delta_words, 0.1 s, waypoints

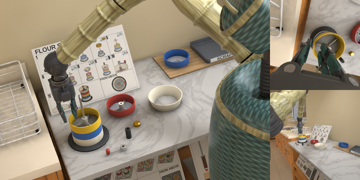R -373 1058 1352, 0 100 1, 93 0 38, 30. Camera 1208, -6 58 81, 99 11 0

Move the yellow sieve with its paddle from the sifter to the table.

R down 30 tipaway 0
